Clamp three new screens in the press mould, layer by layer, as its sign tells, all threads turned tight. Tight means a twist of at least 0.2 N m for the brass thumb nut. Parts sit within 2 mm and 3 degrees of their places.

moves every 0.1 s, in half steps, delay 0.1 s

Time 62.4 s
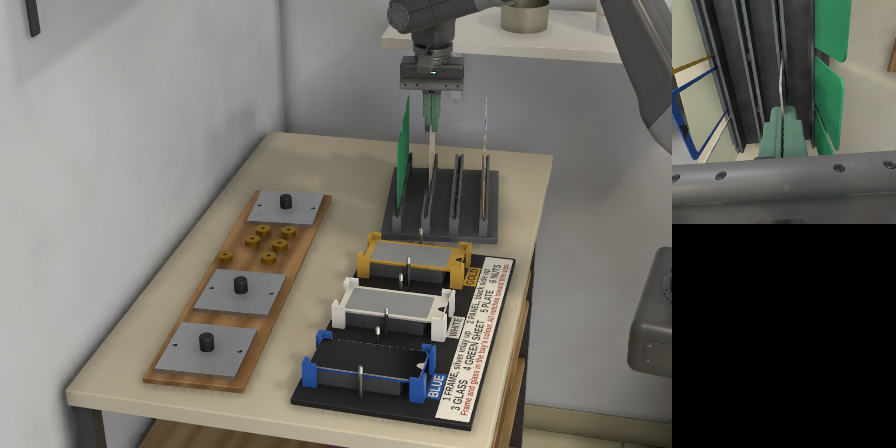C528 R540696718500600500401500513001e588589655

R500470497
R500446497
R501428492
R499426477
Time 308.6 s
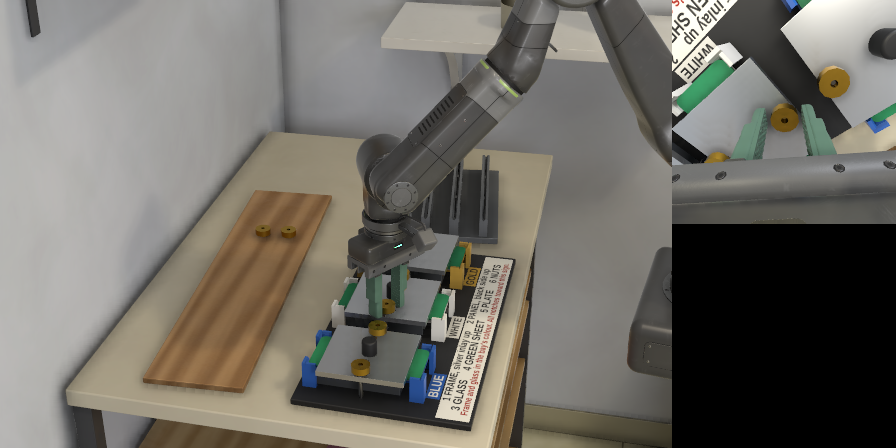C528 R516720605500600500432500427034e573588598

R501498502500390500500
R503498500500390500500
R503498500500390500500
R503498500500390500500
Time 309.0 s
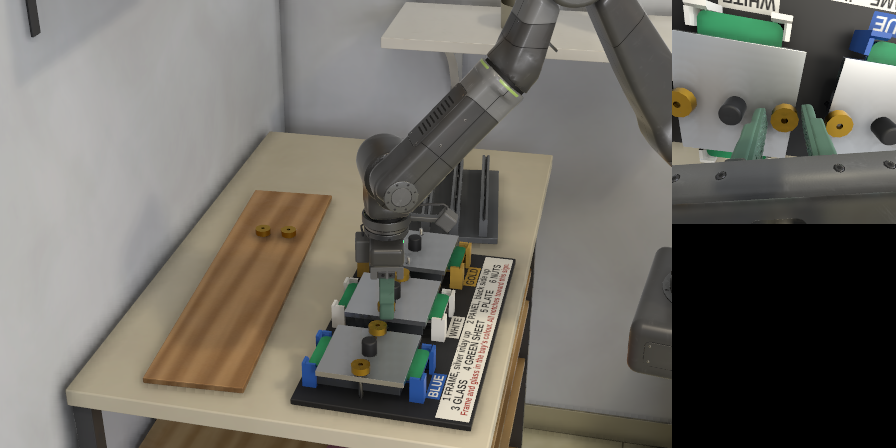C528 R516720605500600500508500400034e573588598

R501498502500390500500
R501498502500390500500
R503500500500390500500
R503500500500390500500
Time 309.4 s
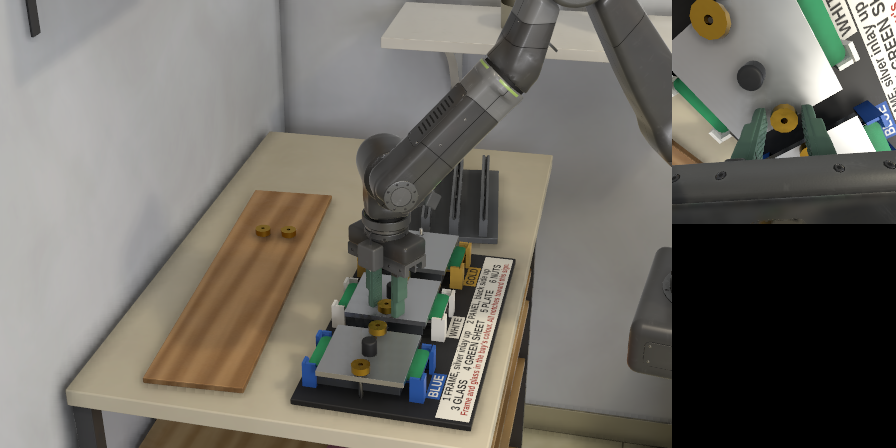C528 R516720605500600500579500439034e573588598

R503498500500390500500
R503498500500390500500
R503498500498390501500
R501498502498390501500
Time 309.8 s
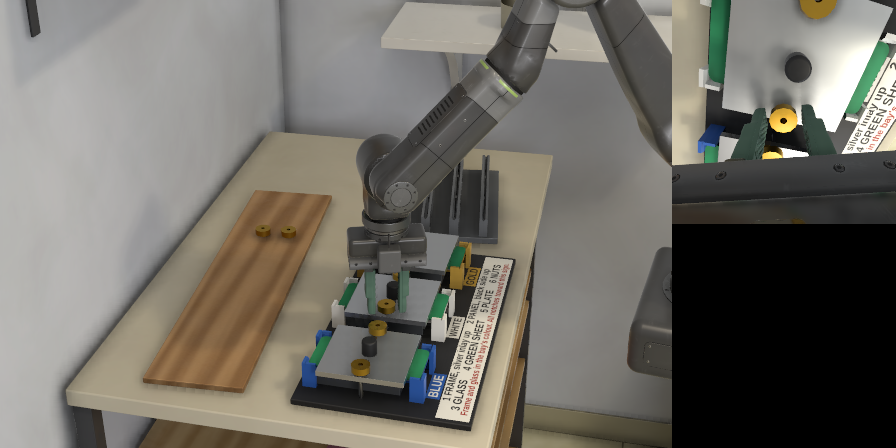C528 R516720605500600500598500518034e573588598

R501498502500390500500
R503498500500388500500
R503498500500388500500
R501498502500398500466
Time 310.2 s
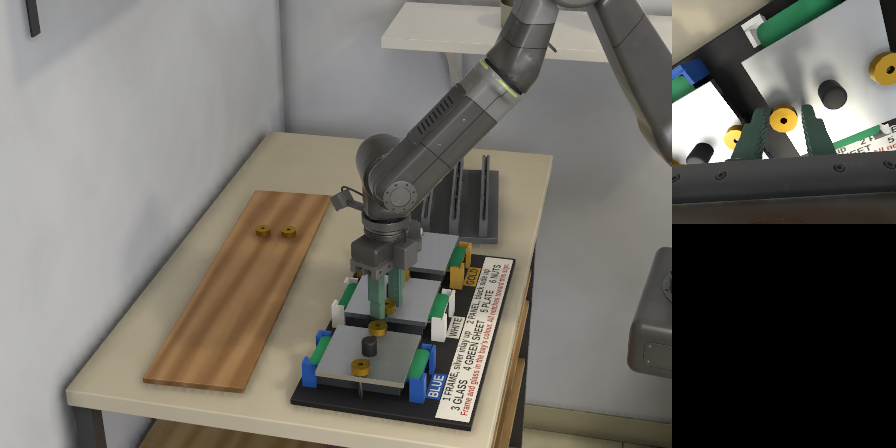C528 R516720605501600500553500585034e573588598

R501498502500438500500
hold
hold
hold
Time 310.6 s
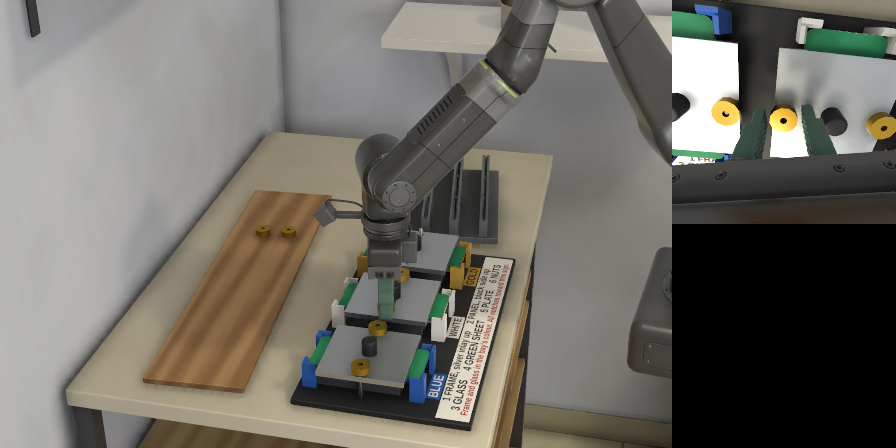C528 R516720605501600500507500600027e573588598

hold
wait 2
R504498502498546501500
R504498502500592500500
R504498502500608500500
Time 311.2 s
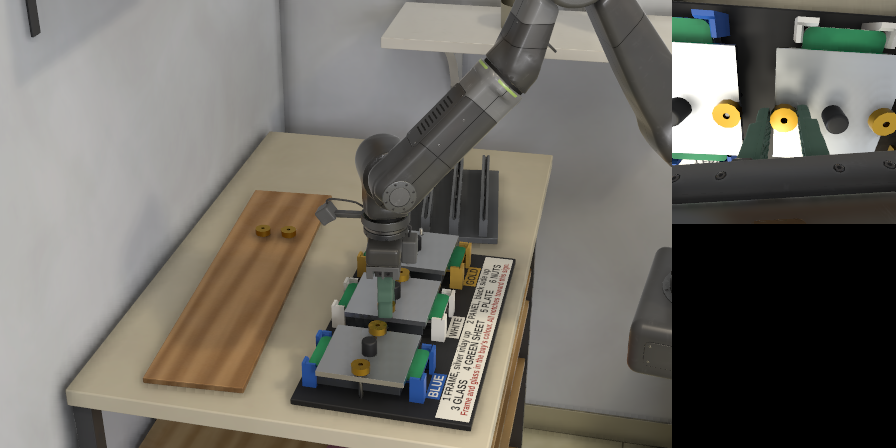C528 R516720605500600500521500598026e573588598

R504498502500610500500
R504498502500610500500
R504498502500610500500
R503498500500610500500
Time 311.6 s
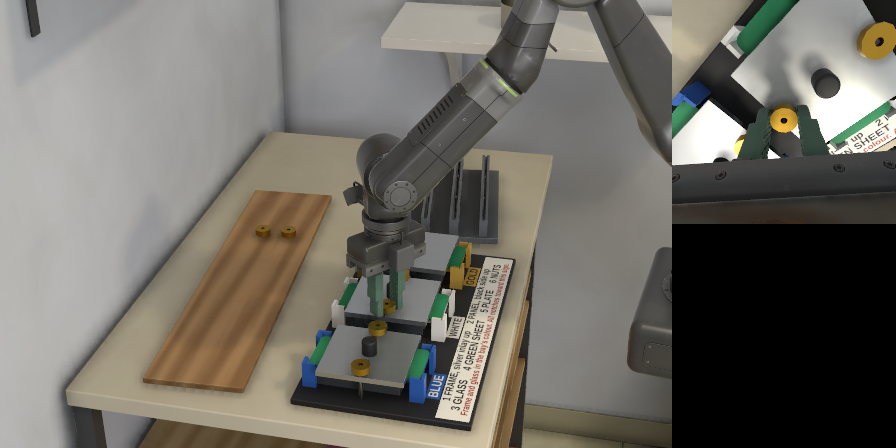C528 R516720605500600500586500551026e573588598

R503498500500610500500
R503498500500610500500
R503498500500610500500
R504498502500610500500
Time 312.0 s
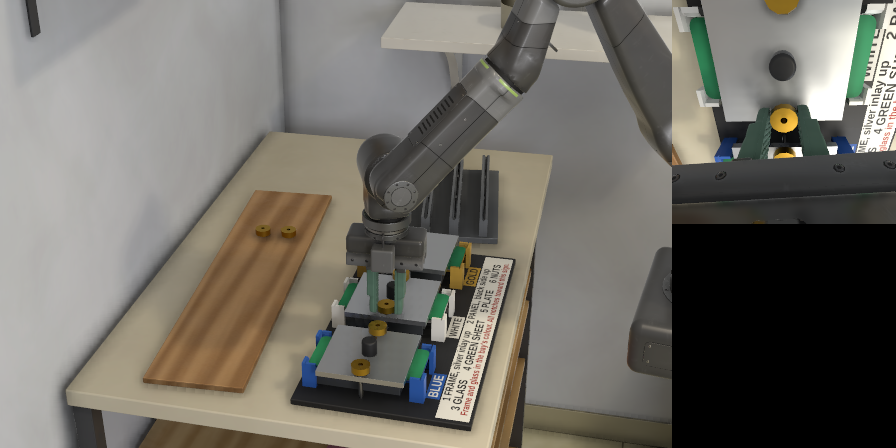C528 R516720605500600500596500471026e573588598

R504498502500610500500
R504498502500610500500
R503498500500610500500
R503498500500610500500
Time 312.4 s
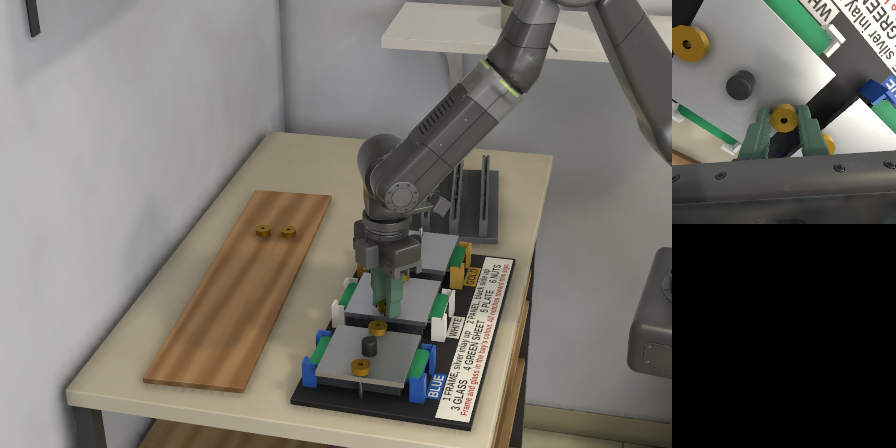C528 R516720605500600500543500410026e573588598

R503498500500610500500
R504498502500610500500
R504498502500610500500
R504498502500610500500
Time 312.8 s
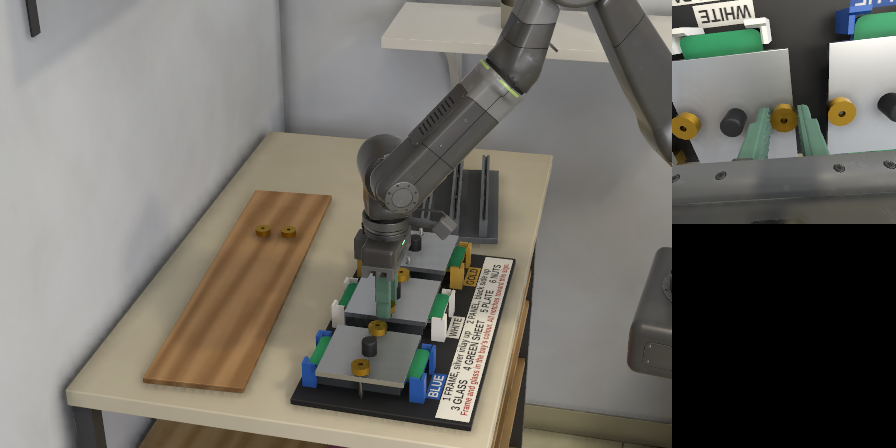C528 R516720605500600500463500407026e573588598

R504498502500610500500
R504498502500610500500
R504498502500610500500
R504498502500610500500
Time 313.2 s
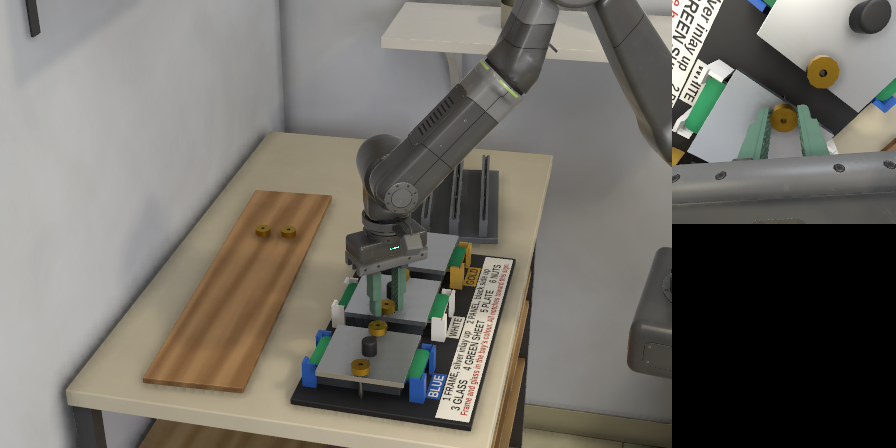C528 R516720605500600500406500465026e573588598

R504498502500610500500
R504498502500610500500
R504498502500610500500
R504498502500610500500
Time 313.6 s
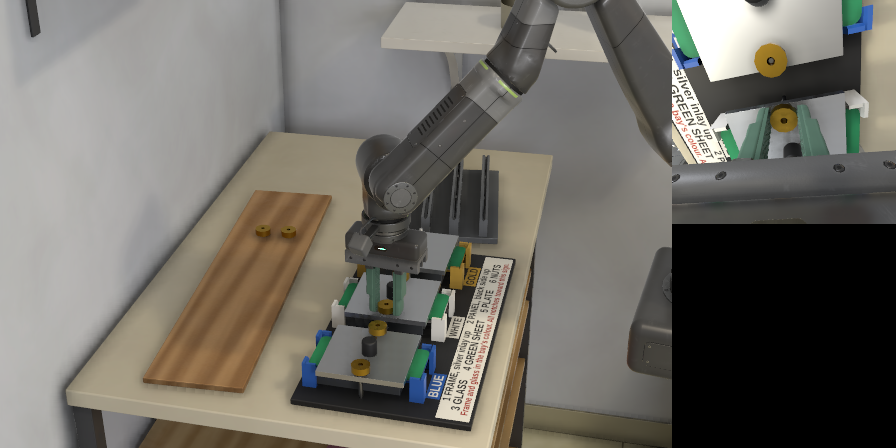C528 R516720605500600500411500546026e573588598

R504498502500604500510
R504498502500566500508
R504498502500524500500
hold
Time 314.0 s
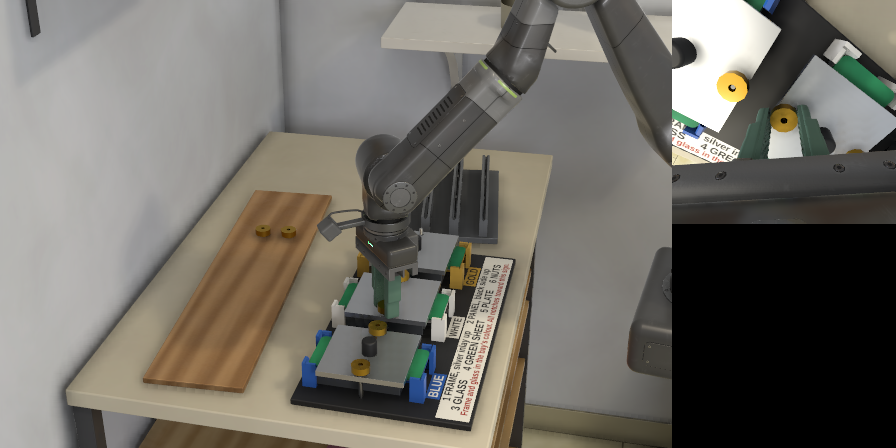C528 R516720605500600500461500592026e573588598

hold
hold
hold
hold
R501498502500454500500
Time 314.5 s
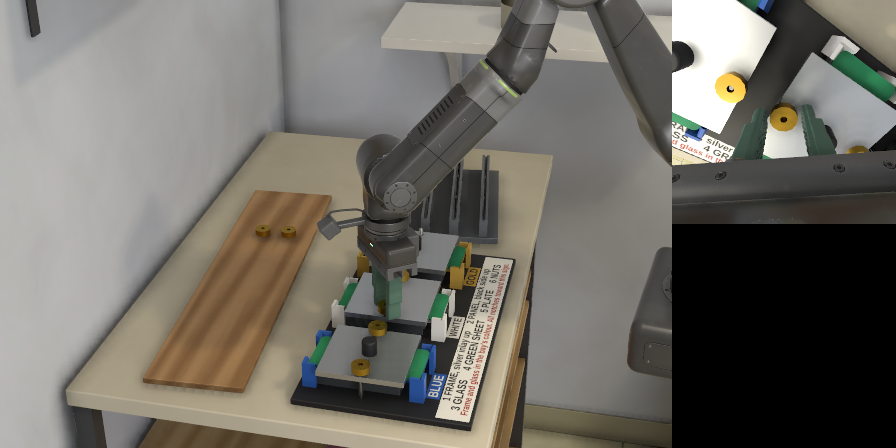C528 R516720605501600500462500593034e573588598

R501498502500408500500
R503498500498390501500
R503498500498390501500
R503498500500390500500
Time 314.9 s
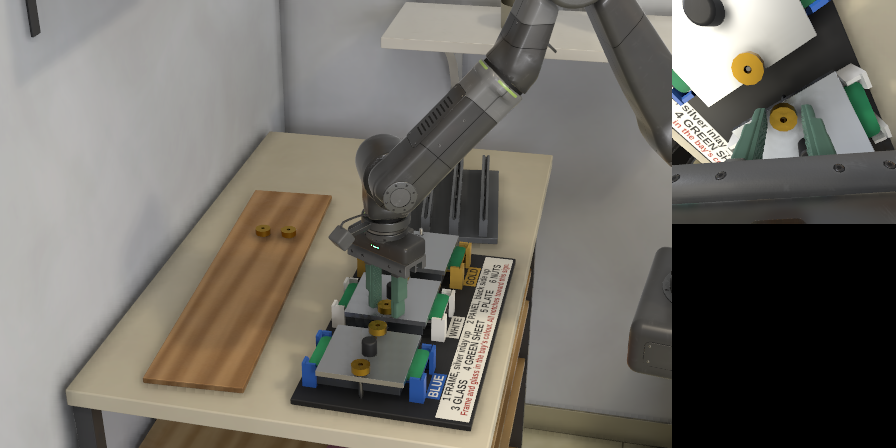C528 R516720605500600500419500559034e573588598

R503498500500390500500
R503498500500390500500
R501498502500390500500
R501498502500390500500
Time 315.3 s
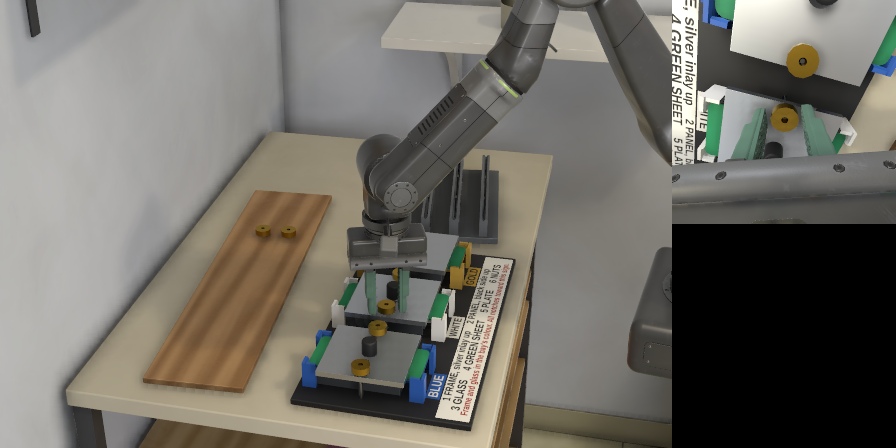C528 R516720605500600500402500480034e573588598

R503500500500390500500
R503498500498390501500
R503498500498390501500
R501498502500390500500
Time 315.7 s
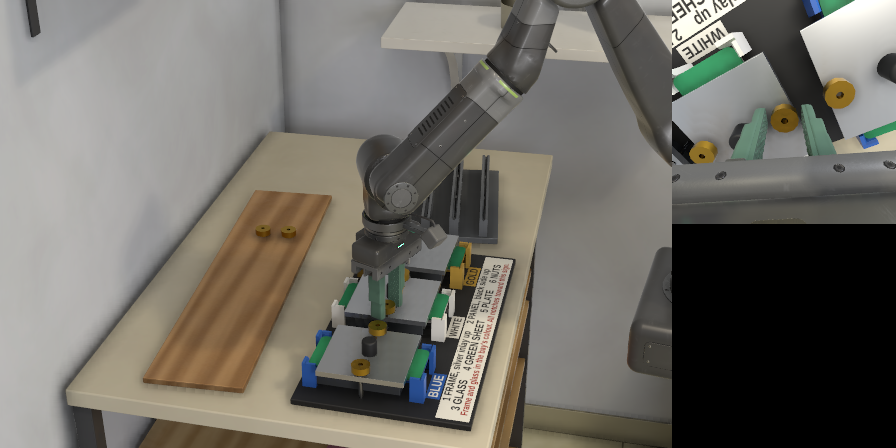C528 R516720605500600500448500414034e573588598

R503498500500390500500
R503498500500390500500
R503498500501390502500
R501498502500388500500
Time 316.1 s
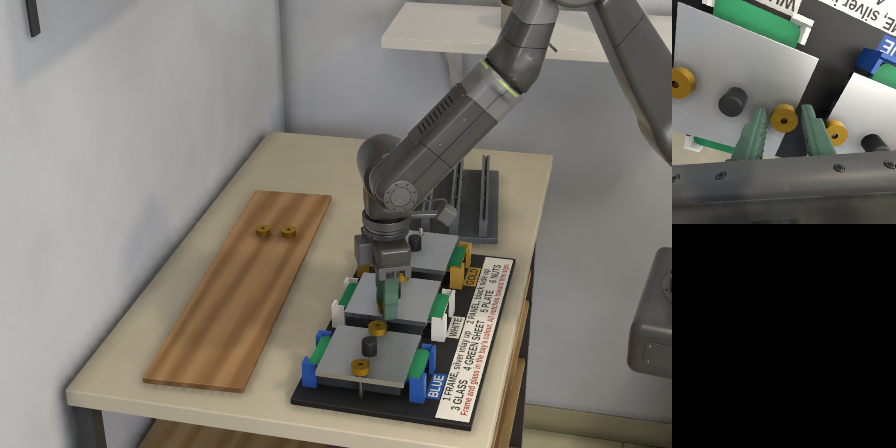C528 R516720605500600500529500404034e573588598

R503498500500390500500
R503500500500390500500
R503498500500390500500
R501498502500390500500
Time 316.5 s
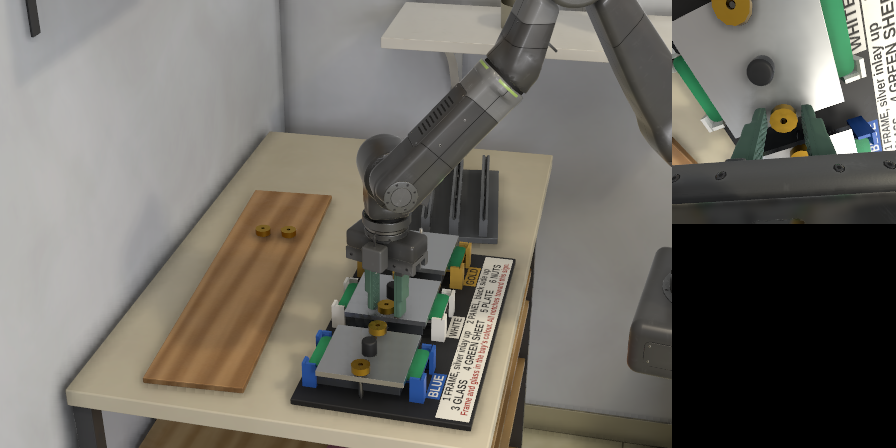C528 R516720605500600500590500457034e573588598

R501498502498390501500
R503498500498390501500
R503498500501390502500
R503498500501390502500
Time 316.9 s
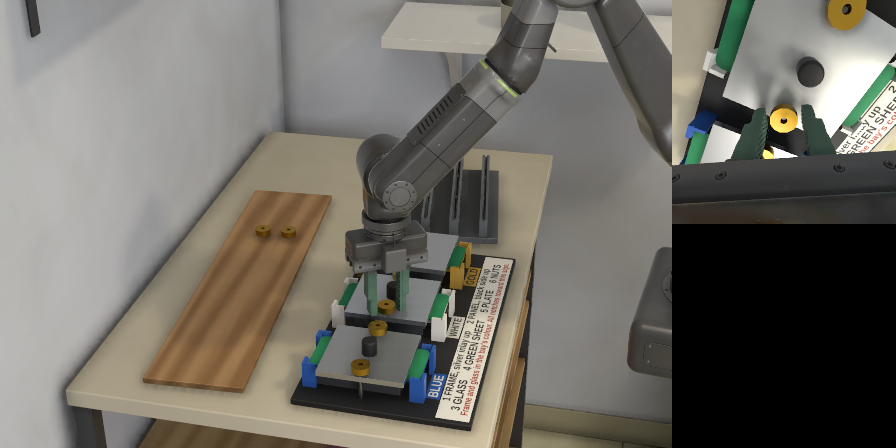C528 R516720605500600499593500538034e573588598

R503498500500390500500
R501498502500390500500
R501498502500398500466
R503498500500436500500
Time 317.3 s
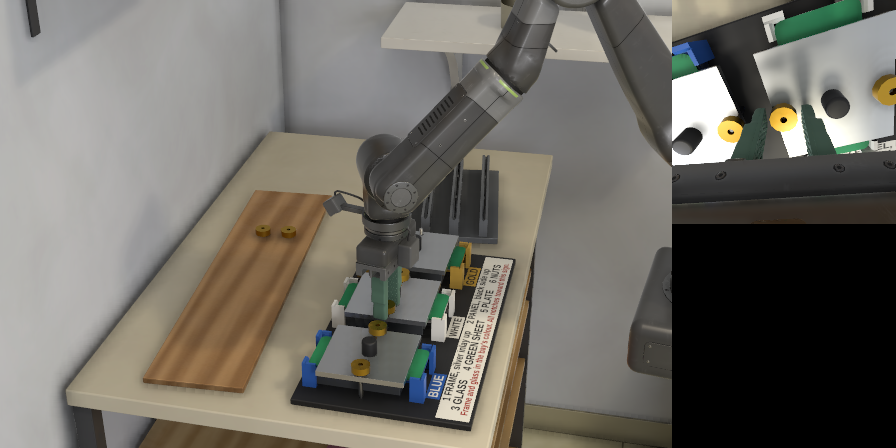C528 R516720605500600500534500594034e573588598

hold
hold
hold
hold
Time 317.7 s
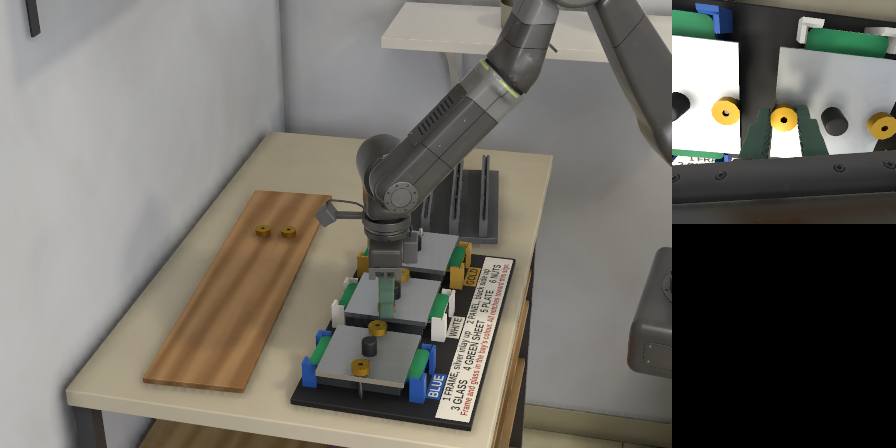C528 R516720605500600500507500600024e573588598

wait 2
R501500502500546500500
R501500502500592500500
R501500502500608500500
R501500502500610500500
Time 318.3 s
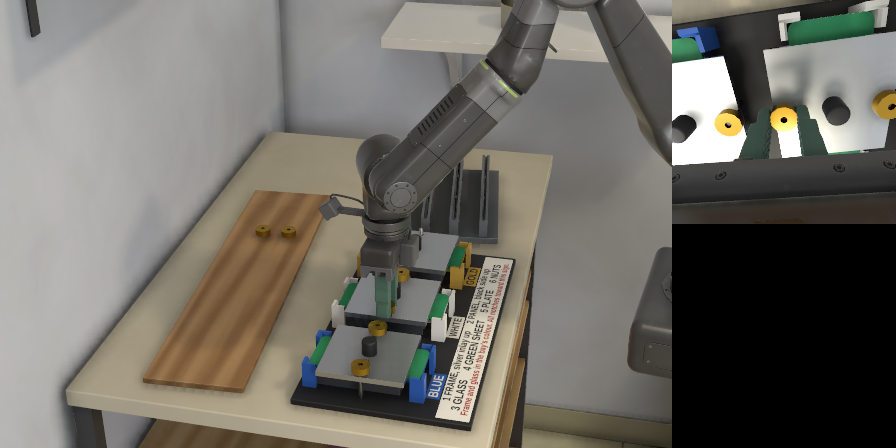C528 R516720605500600500539500592024e573588598

R501500502500610500500
R503500503500610500500
R503500503500610500500
R503500503500610500500
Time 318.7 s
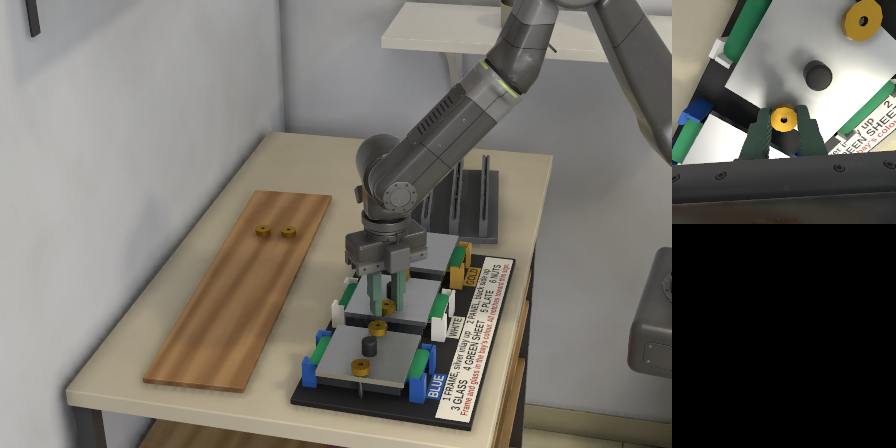C528 R516720605500600500594500533024e573588598

R504500502500610500500
R504500502500610500500
R504500502500610500500
R504500502500610500500
